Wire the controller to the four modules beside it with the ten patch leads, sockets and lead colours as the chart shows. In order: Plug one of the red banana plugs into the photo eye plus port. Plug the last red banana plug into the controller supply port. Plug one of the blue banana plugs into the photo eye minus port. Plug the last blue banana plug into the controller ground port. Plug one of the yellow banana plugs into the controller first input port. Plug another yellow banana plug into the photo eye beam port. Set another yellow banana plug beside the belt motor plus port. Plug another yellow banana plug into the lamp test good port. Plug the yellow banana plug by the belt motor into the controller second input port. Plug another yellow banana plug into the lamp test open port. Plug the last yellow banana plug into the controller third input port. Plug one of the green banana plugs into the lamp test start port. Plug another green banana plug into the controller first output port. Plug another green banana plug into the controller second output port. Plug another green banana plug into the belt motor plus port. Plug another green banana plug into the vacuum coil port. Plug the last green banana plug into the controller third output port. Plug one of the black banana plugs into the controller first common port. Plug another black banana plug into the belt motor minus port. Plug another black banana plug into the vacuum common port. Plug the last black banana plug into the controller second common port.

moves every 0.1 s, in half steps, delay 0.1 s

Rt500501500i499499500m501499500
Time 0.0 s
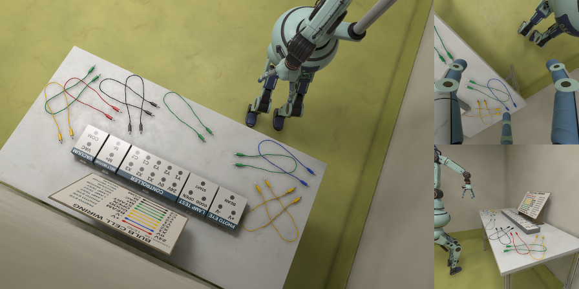C572 R596813413500600499599500490142t500418647i571541647m429541647e645711473

Ri496498501m504498501
Rt500519506i485491505m515491505
Rt500522506i485491504m515491504
Rt500522506i485491504m515491504
Rt500526502i484491502m516491502
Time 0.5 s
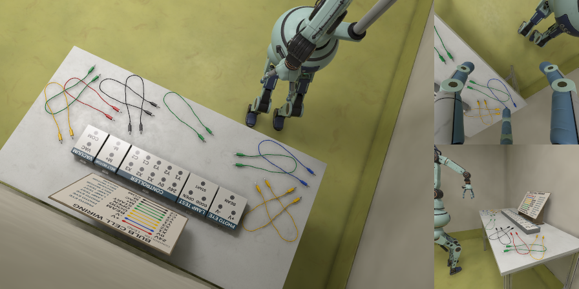C572 R596813413500600499599500490119t500434652i559534650m441534650e645711473

Rt500529498i484491501m516491501
Rt500529496i484491500m516491500
Rt500528492i485491499m515491499
Rt500526490i485491498m515491498
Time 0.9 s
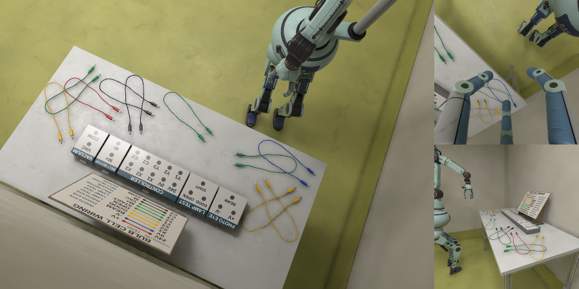C572 R596813413500600499599500490068t500468652i540523652m460523652e645711473

Rt500525487i488493497m512493497
Rt500523484i491495497m509495497
Rt500521482i493497497m507497497
Rt500518482i495497497m505497497
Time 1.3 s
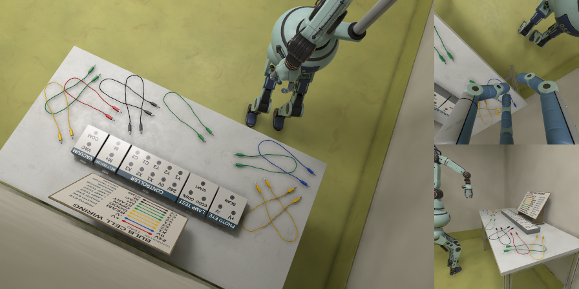C572 R596813413500600499599500490023t500501637i525514649m475514649e645711473

Rt500514485 B500499500
Rt500512481 B500497500
Rt500509488 B500494500
Rt500505492 B500491500
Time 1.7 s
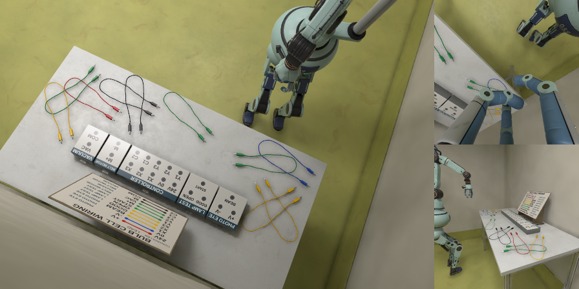C572 R595813413500600499599500490031t500524611i520511647m480511647e643711474

Rt500501495 B500487500
B500484500
Rt500500496 B501482500
Rt500500496 B501480500
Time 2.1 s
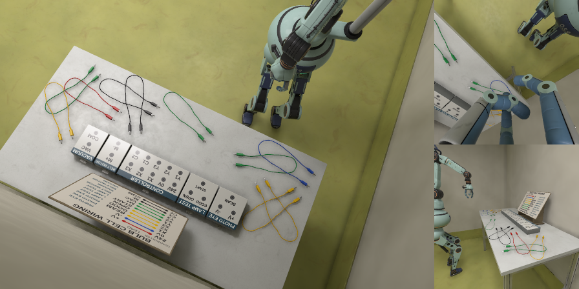C572 R590813414500600499599500490033t500527605i520511646m480511646e639711474

Rt500500496 B501477500
Rt500500496 B500474500
Rt500500498 B500472500
B500470500
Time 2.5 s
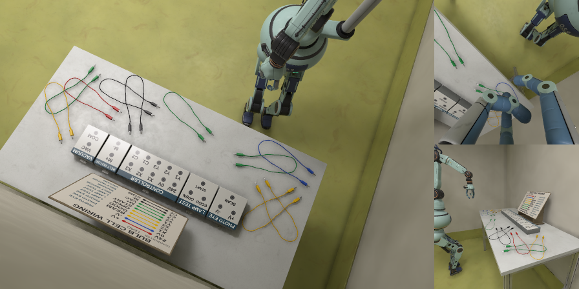C572 R580813414500600499599500490033t500527599i520511646m480511646e629711475

Rt500500501 B501468500
B501466500
Rt500501502 B501465500
Rt500501502 B501464500
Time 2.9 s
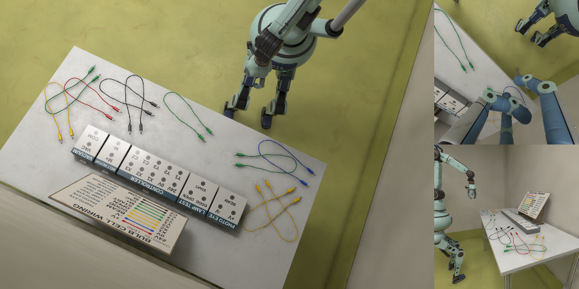C572 R566813416500600499599500490033t500527599i520511646m480511646e615711476

Rt500501502 B501463500
B501462500
Rt500500501 B500461500
B500461500
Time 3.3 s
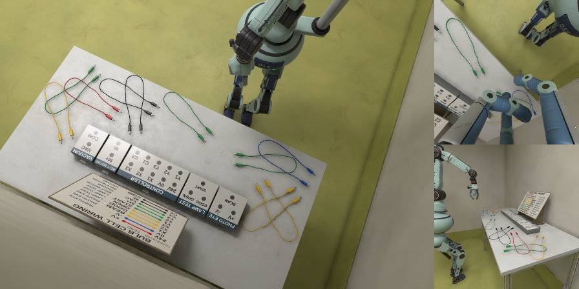C572 R550813417500600499599500490034t500528602i520511646m480511646e599711477

B501461500
B501462501
B501462501
B501462500
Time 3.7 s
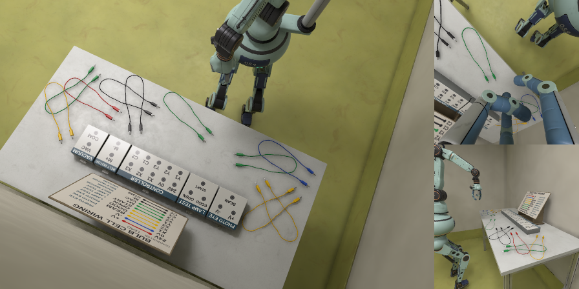C572 R533813418500600499599500490033t500528602i520511646m480511646e581711479

B501463500
B500464500
B500466500
B501468500
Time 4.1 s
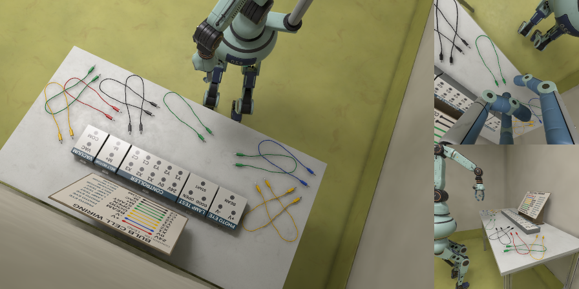C572 R516813420500600499599500490034t500528602i520511646m480511646e565711480

B501470500
B501471500
B500473500
B500476500
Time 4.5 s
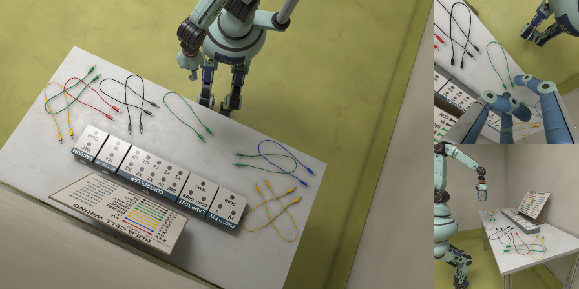C572 R501813421500600499599500490033t500528602i520511646m480511646e549711482

B500479500
B501481500
B501484500
B500487500
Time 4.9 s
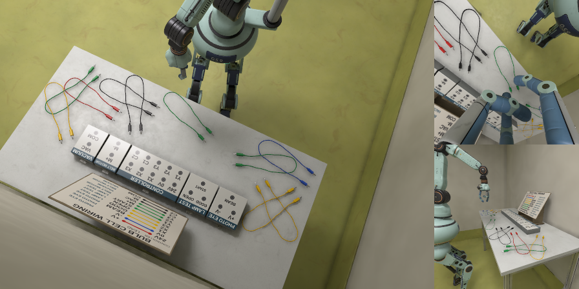C572 R493813422500600499599500490034t500528602i520511646m480511646e542711482

B500490500
B500493500
B500496500
hold
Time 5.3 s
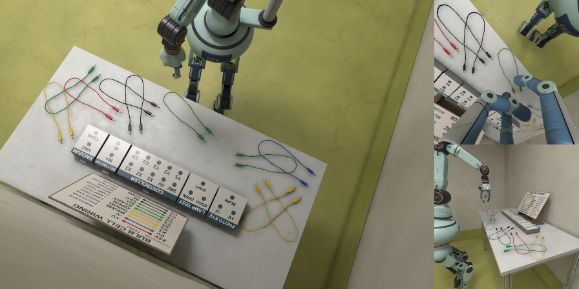C572 R489813422500600499599500490034t500528602i520511646m480511646e537711483

hold
hold
hold
hold
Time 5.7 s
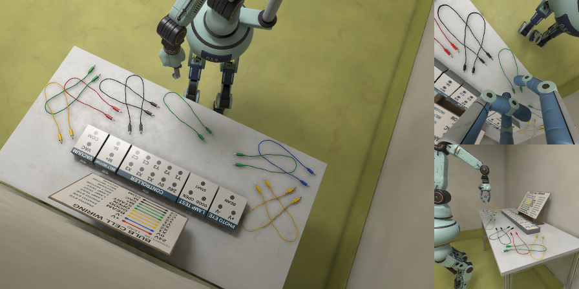C572 R488813422500600499599500490034t500528602i520511646m480511646e537711483

hold
R476516493503508494500
R452532484506516489500
R433544477507520484500
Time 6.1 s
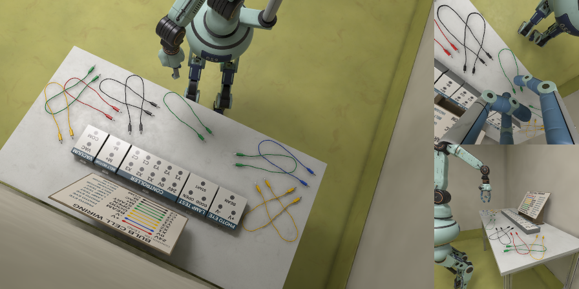C572 R487814422502600500599498487034t500528602i520511646m480511646e535712480

R423550475505524483500
R418552476503524483500
R418552476500524483500
R418554476497524483500
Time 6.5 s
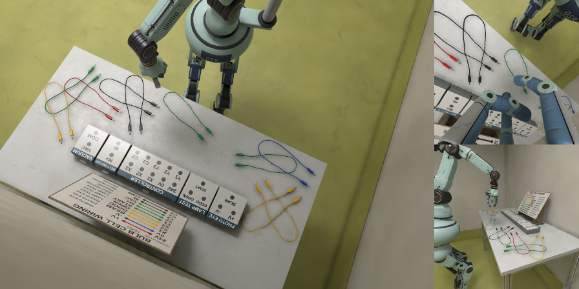C572 R471824416515599503595486471033t500528602i520511646m480511646e517719465

R418556476494522483500
R418554476493520485500
R418554476491520486500
R418554476490518487500
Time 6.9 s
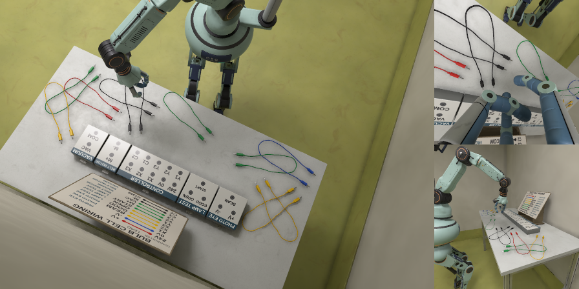C572 R453836411528596497586473456034t500528602i520511646m480511646e497733456

R421554476489516489500
R421556476487516490500
R421556476486514492500
R421556476484512493500
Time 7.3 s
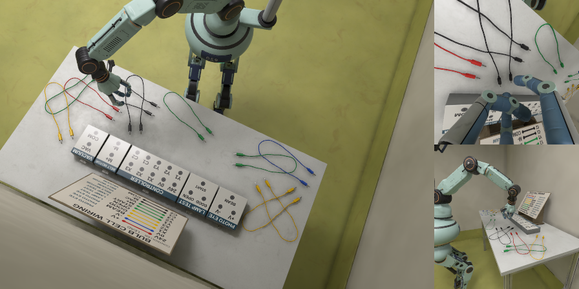C572 R435848405537592485576461449033t500528602i520511646m480511646e479750452

R425554477484510496500
R436552480484508499500
R452550484487506499500
R473546490
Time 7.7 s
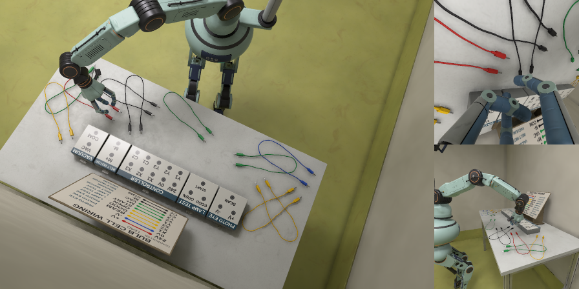C572 R419860400540588473571452448034t500528602i520511646m480511646e465771453

R491542494497500500500
R500526497
hold
hold
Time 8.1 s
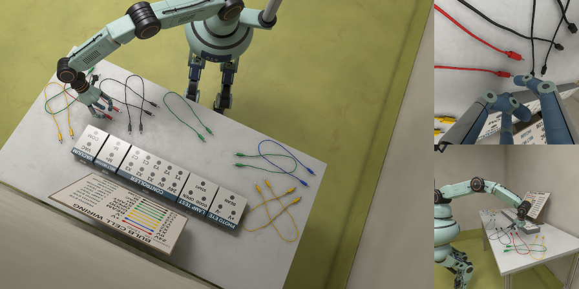C572 R416869399540587471570450449033t500528602i520511646m480511646e462781453

hold
R501522499500494500500
R504544499500490500500
R504546499500492500500
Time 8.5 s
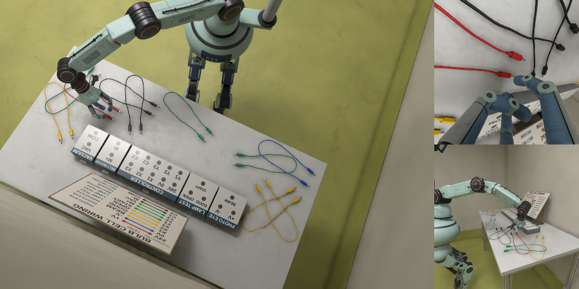C572 R416870399541587471571450450034t500528602i520511646m480511646e462782452

R501532499
R500516500
R500506500
hold
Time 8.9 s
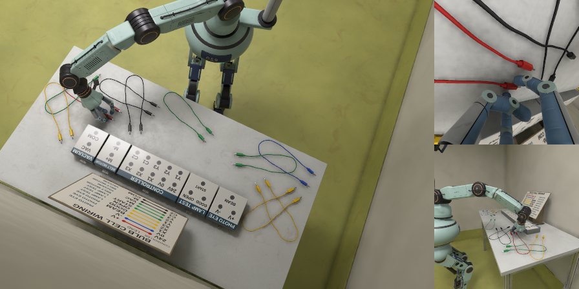C572 R416878398542587473573450453034t500528602i520511646m480511646e461788452

hold
Ri493496501m507496501
Ri487493494m513493494
Ri487493493m513493493
Ri487493493m513493493
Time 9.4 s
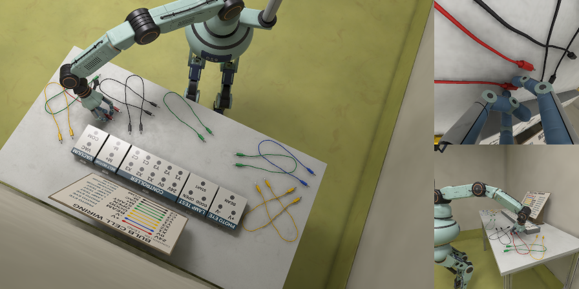C572 R416878398542587472573450453025t500528602i514508646m486508646e461788452

Ri487494492m513494492
Ri487495492m513495492
hold
Rt500500497
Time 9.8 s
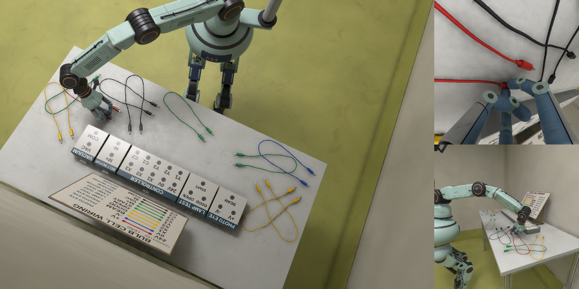C572 R416877398542587472573450453017t500528602i510504642m490504642e461788452

Rt500499497
hold
hold
hold
R500490500
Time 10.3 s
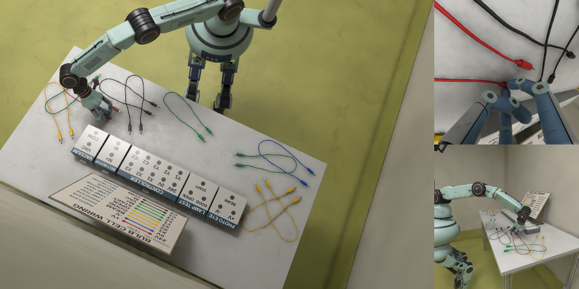C572 R416877398542587472573450453016t500527599i510503642m490503642e461788452

R500474500
R500460500t500501502
R500452500
R499450501
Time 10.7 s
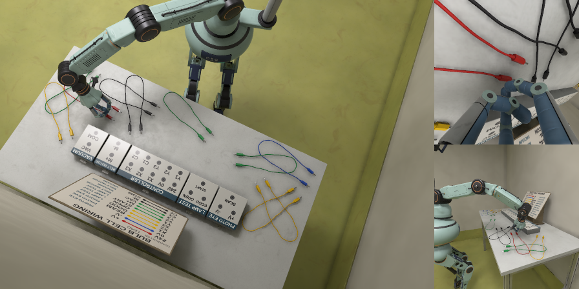C572 R416870398541587472573450453010t500528601i506501639m494501639e462784452

R499454501t500500498
R500472500
hold
hold
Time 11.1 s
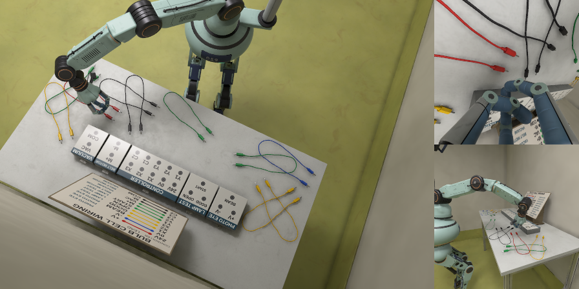C572 R416863398541587472573450453011t500528599i506501639m494501639e463778453

hold
Rt500500501i512509507m488509507
Rt500500502
Ri512508506m488508506
Rt500500502i507504502m493504502
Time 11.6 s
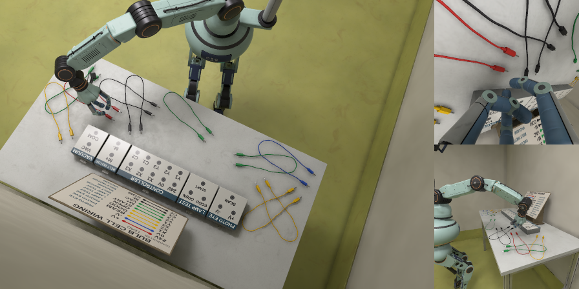C572 R416863398542587472573450453025t500528601i515508645m485508645e463779452

Rt500500501
Rt500500498
hold
hold
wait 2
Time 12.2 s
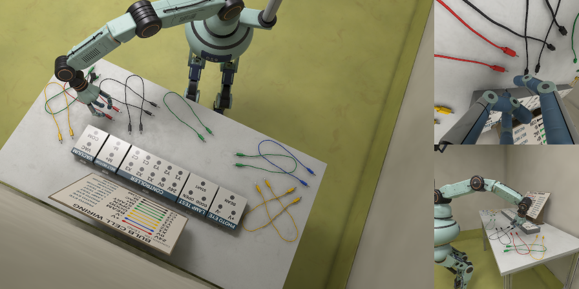C572 R416863398542587472573450453033t500528599i520511646m480511646e463779453

R500514500t500500501
R500528500
R500530500t500500502
R500524500t500500502
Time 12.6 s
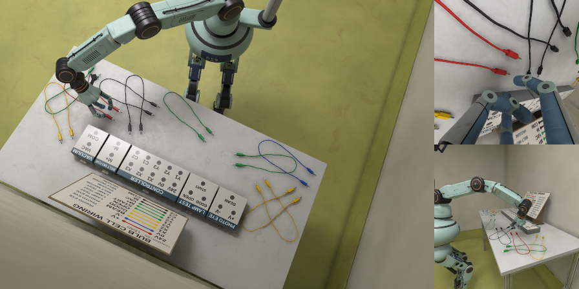C572 R416867398542587473573450453033t500528600i520511646m480511646e462781452

R500514500
hold
hold
hold
R499522501
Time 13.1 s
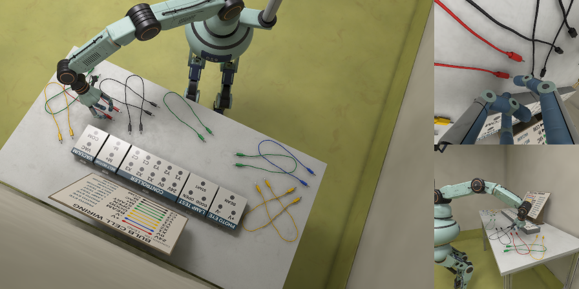C572 R416869398542587472573450453033t500528602i520511646m480511646e462782452

R499542501
R499544501
R499532501
R499516501
